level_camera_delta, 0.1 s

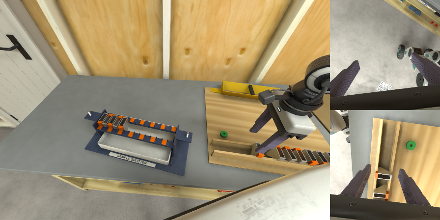R 317 407 226, -1 100 0, 18 0 98, 68. L -462 306 -106, 0 100 0, 83 0 56, 128. Base. Head -17 48. Camera 541, 0 75 66, 100 0 0

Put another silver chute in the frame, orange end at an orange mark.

R552509492500499499500 L500500500500500500500 B500500500 E500500
